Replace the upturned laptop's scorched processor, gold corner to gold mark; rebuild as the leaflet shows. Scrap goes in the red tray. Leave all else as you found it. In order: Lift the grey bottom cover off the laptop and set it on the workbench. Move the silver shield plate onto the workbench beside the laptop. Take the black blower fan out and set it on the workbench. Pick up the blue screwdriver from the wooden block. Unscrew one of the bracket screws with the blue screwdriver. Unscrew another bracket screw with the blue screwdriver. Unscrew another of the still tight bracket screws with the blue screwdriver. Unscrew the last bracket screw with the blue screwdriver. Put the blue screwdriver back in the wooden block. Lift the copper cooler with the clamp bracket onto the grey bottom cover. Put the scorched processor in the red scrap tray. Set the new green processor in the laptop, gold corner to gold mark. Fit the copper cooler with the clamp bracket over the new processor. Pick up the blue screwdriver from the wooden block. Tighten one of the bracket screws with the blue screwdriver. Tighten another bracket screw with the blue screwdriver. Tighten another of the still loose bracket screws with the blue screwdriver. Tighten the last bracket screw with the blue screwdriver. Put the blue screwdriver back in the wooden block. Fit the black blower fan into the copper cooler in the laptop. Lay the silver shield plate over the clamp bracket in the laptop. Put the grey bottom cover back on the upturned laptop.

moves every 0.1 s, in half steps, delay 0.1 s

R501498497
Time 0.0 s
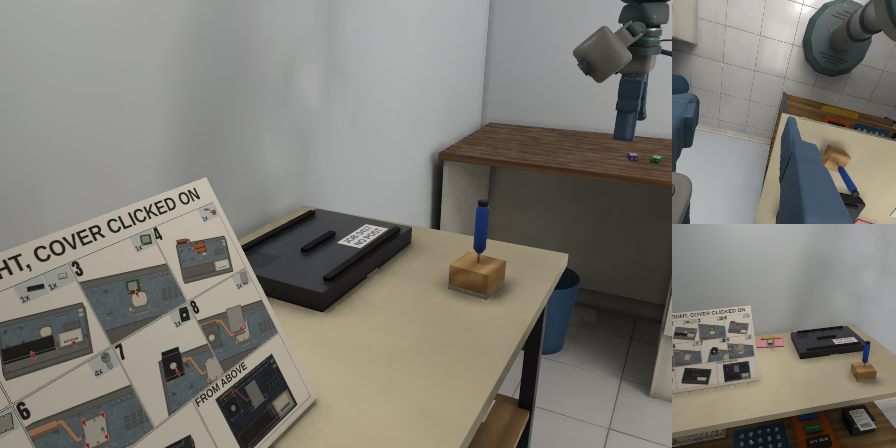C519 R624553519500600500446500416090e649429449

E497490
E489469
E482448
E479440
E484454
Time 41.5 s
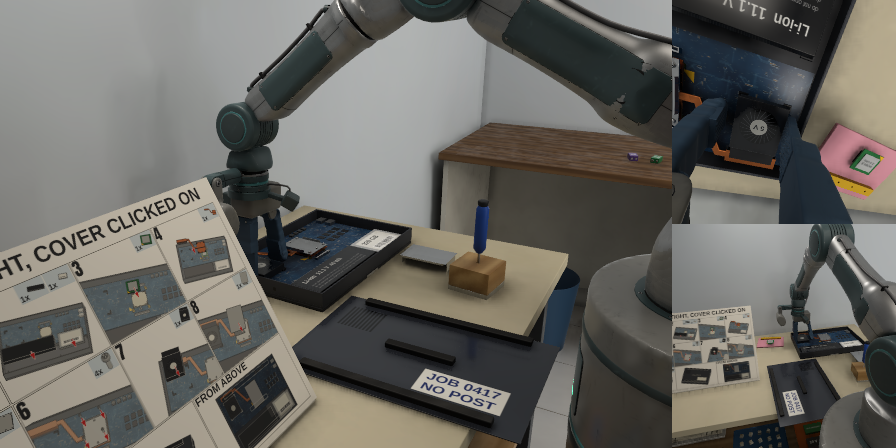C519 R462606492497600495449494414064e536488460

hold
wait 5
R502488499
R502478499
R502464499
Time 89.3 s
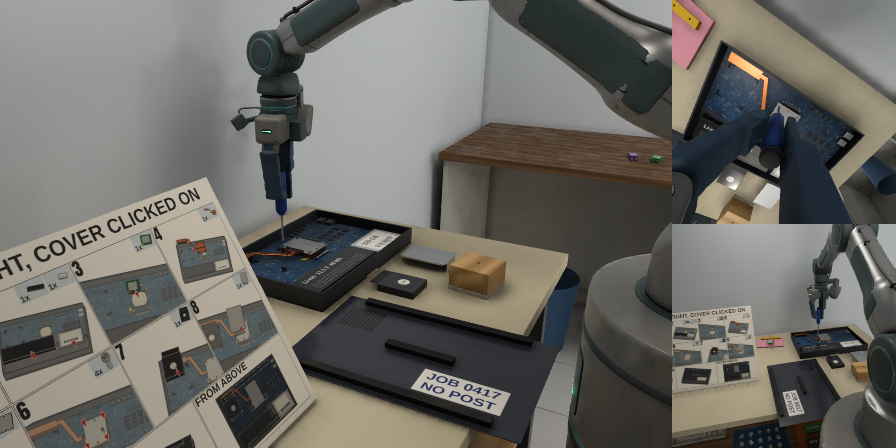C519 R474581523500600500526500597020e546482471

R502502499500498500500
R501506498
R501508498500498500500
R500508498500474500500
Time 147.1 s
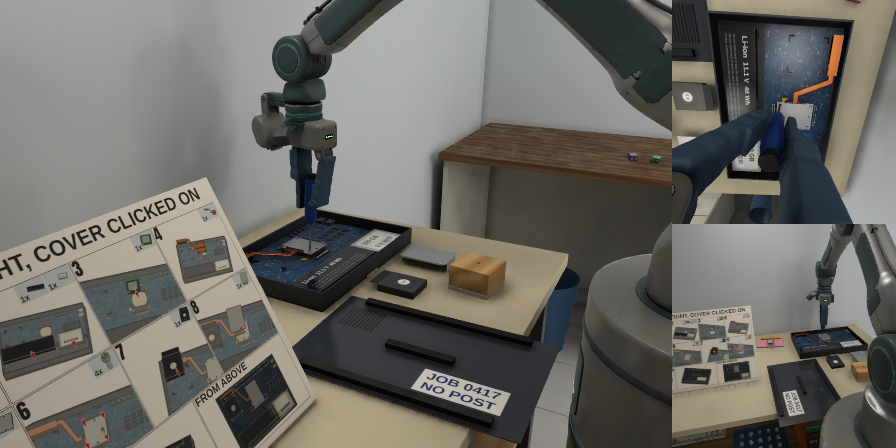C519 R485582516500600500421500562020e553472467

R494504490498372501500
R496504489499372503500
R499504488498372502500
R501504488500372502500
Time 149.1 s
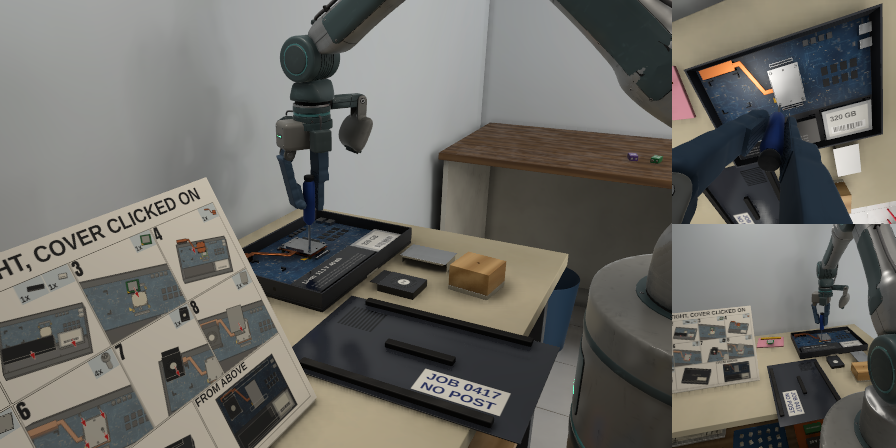C519 R489582513500600499586500552020e555469465

hold
hold
R501496498500502500500
hold
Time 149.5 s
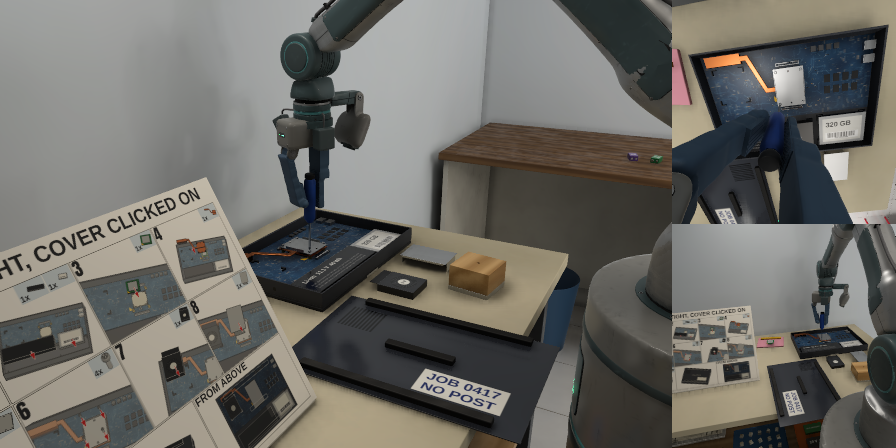C519 R489581513500600500582500557020e555468465

hold
hold
R502496494500548500500
R502496489500598500500
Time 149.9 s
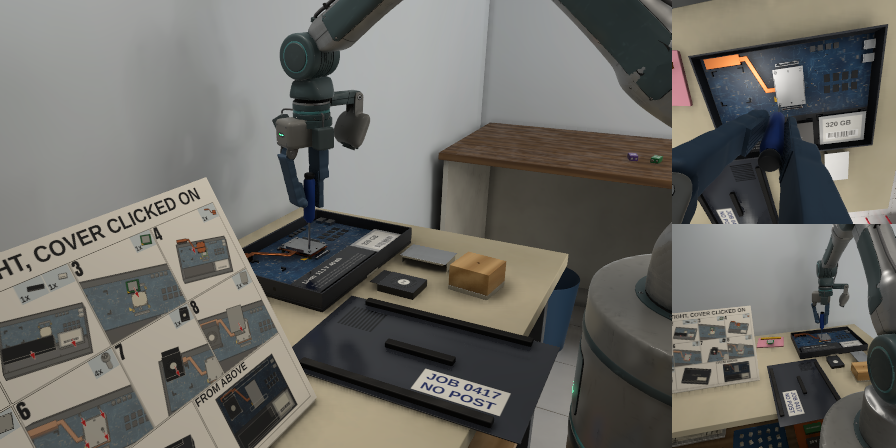C519 R489581514500600500583500555020e555468465

R499496486500626500500
R498496487500626500500
R493498489500626500500
R493498493500626498500
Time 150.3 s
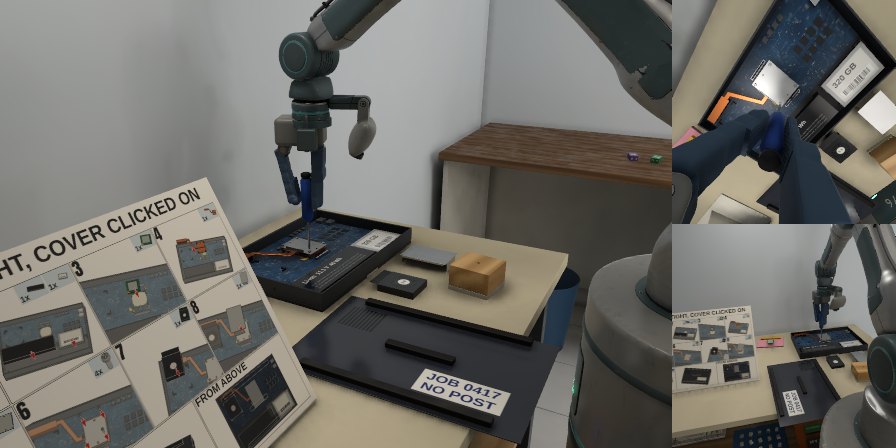C519 R488581511500600500597500474020e555468464

R492498495499626498500
R491496497500626500500
R489496497500626500500
R488496500500626500500
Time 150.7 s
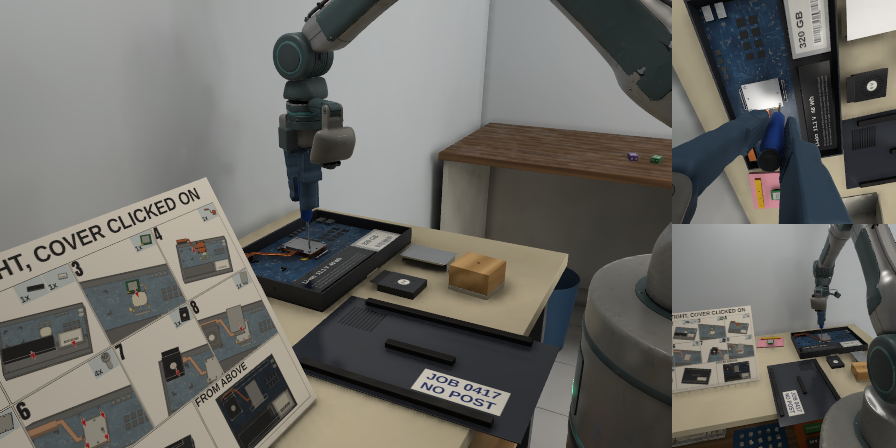C519 R486581511500600500542500409020e554468464

R491498503500626500500
R491498507502628500500
R495498509500628500500
R497498510500626500500
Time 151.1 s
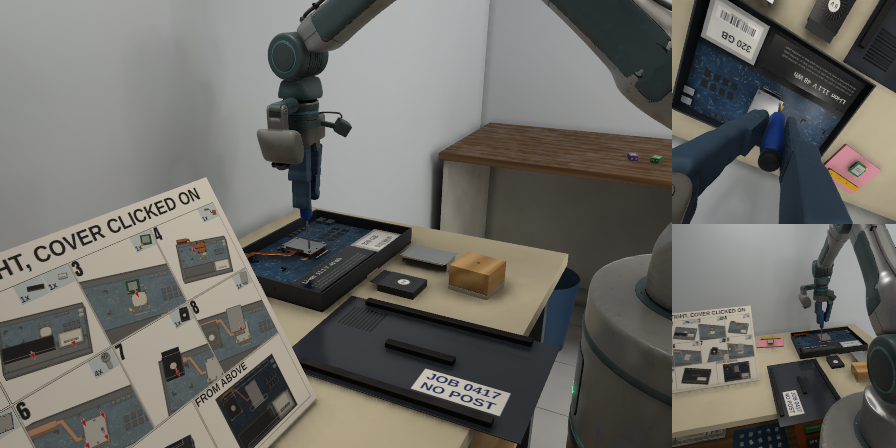C519 R484581512500600500456500410020e553470464

R499496510500626500500
R501496510501626499500
R505496510501628498500
R507498511502628501500
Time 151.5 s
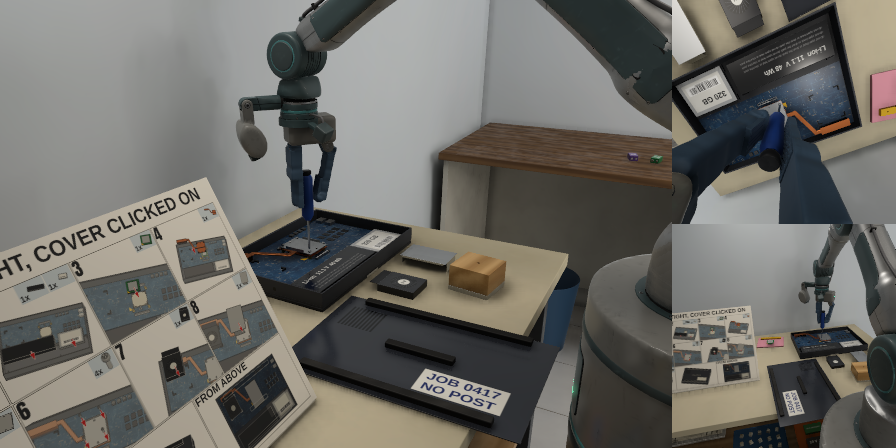C519 R484581514500600499403500476020e552471466

R509498509502628500500
R511498507502626500500
R512498505500626500500
R513500502500618500500
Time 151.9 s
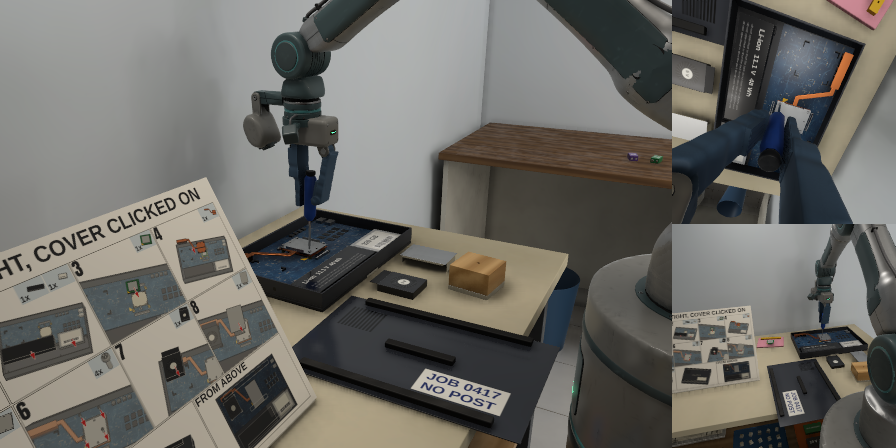C519 R485581516500600500420500560020e553471466

R510504499500576500500
R504506498501522498500
R496506498501454498500
R490504497500404500500
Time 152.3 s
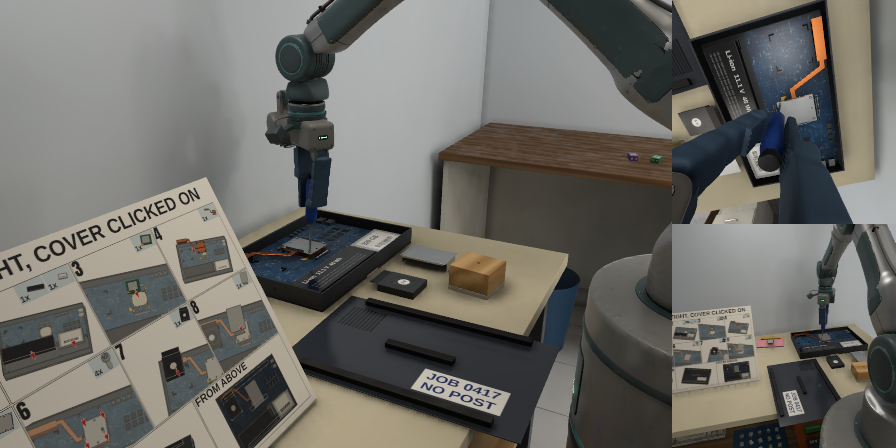C519 R486582516500600500450500587020e554471467

R490502493500378500500
R492502491500372503500
R494502490499372503500
R496502489498372501500
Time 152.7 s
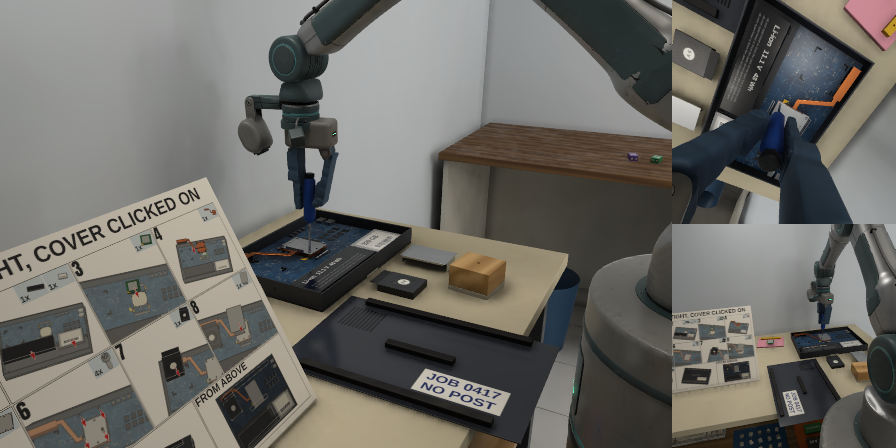C519 R484582515500600500403500522020e552472466

R498502486500372500500
R499502486500372502500
R504502487499372502500
R505502487498372499500
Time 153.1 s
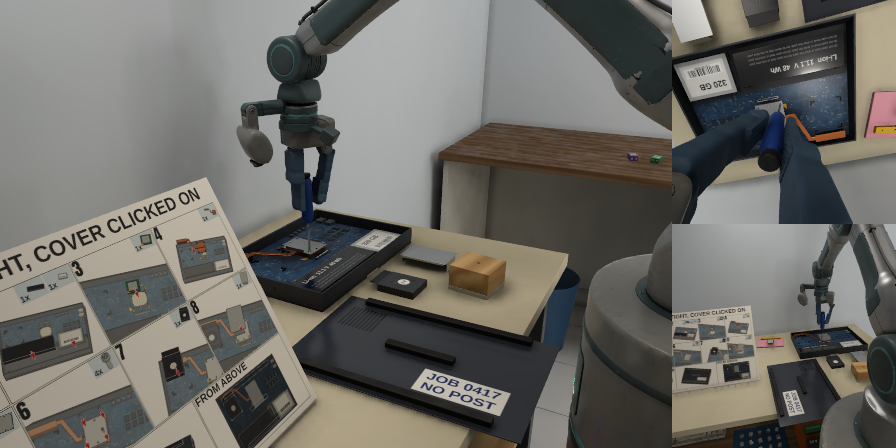C519 R484582513500600500420500440020e552471465

R508504488500372500500
R509504489500372500500
R512502493498372501500
R513502494498372500500
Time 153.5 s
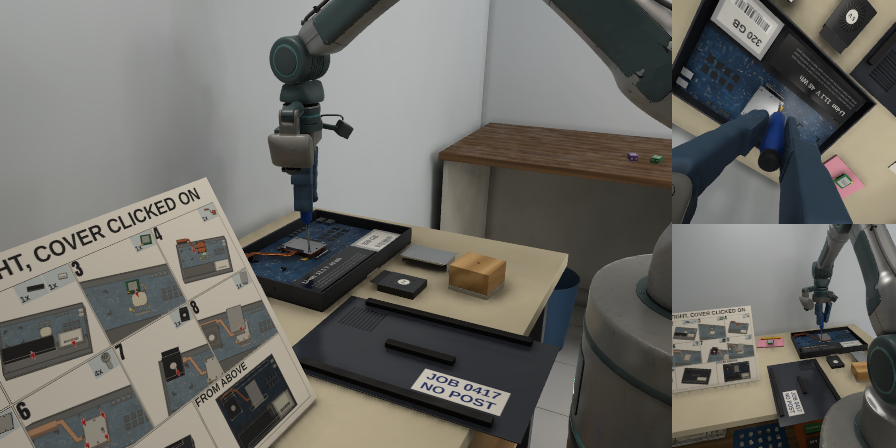C519 R485582511500600501495501400020e553470464

R514504497500372500500
R515504498500370500500
R512504502500370500500
R512504505500372500500
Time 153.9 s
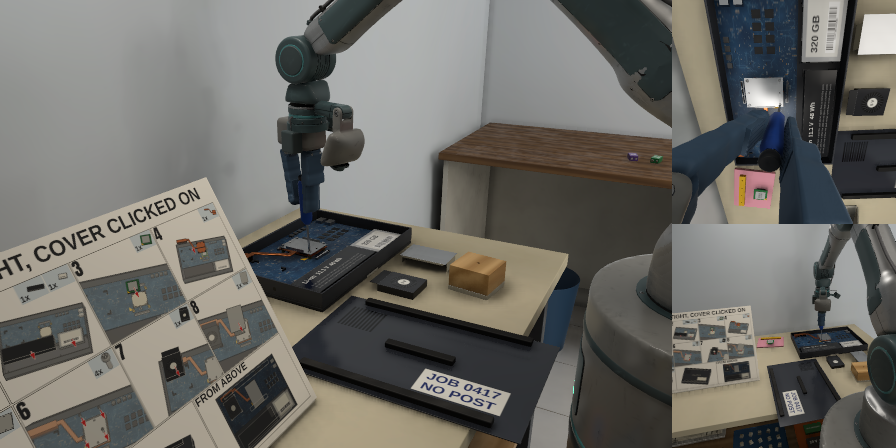C519 R487582511500600500574500433020e554469464

R510504507500372500500
R508504509500372500500
R506504509500372500500
R506502510500380502500
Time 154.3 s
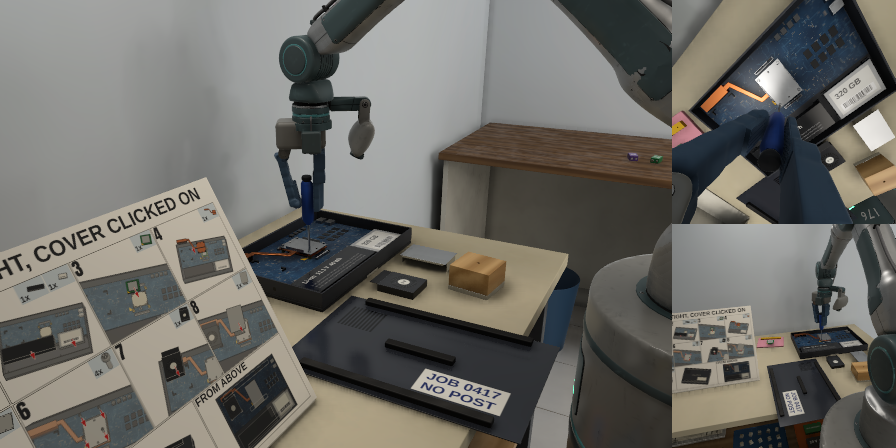C519 R489582512500600499599500514020e555469465

R503496505501420502500
R502490501502466501500
R501488498
hold
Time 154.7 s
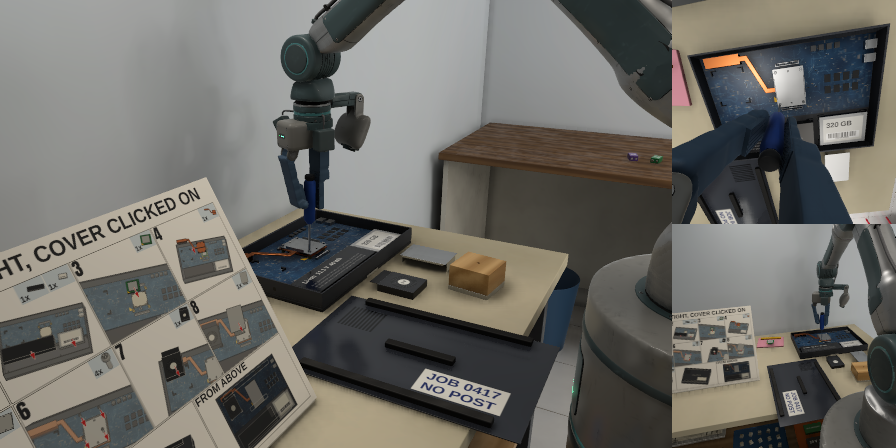C519 R489582514500600500582500557020e555468465

hold
hold
R501496498
R501494498500508500500
R500494500500546500500
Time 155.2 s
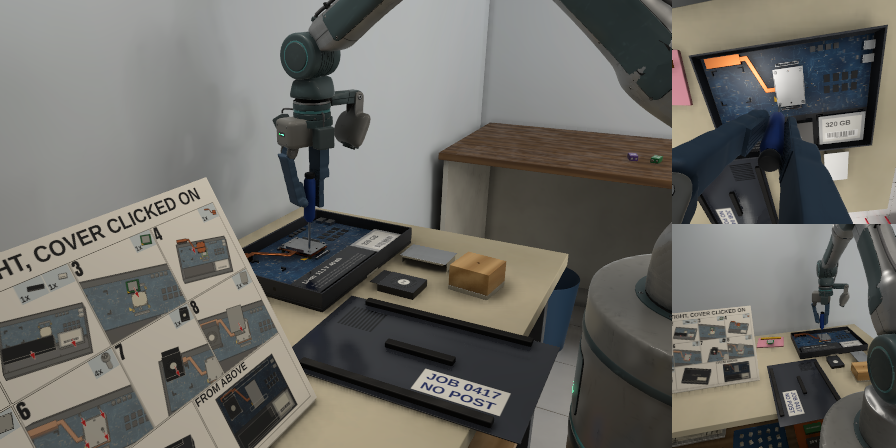C519 R489581514500600500582500557020e556468465

R498496499500586500500
R496498500500610500500
R492498499500614500500
R490498503500616500500
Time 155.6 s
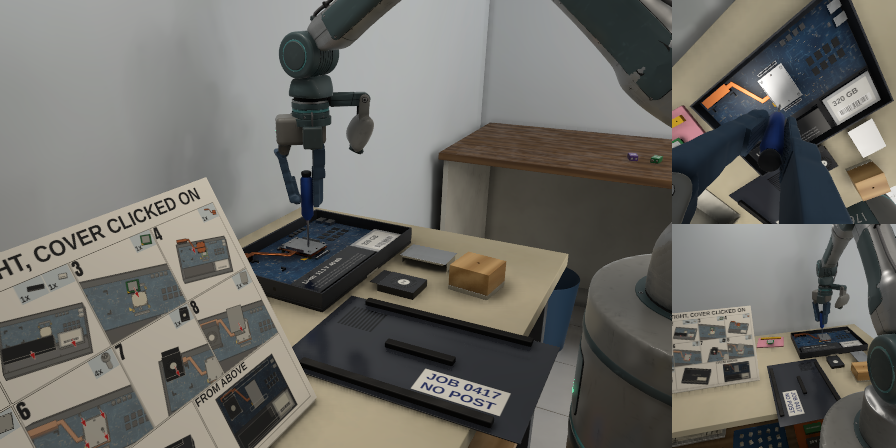C519 R488581514500600500600500502020e555468465

R488498505500616500500
R487498506500616500500
R486498508500614500500
R485498510500614500500
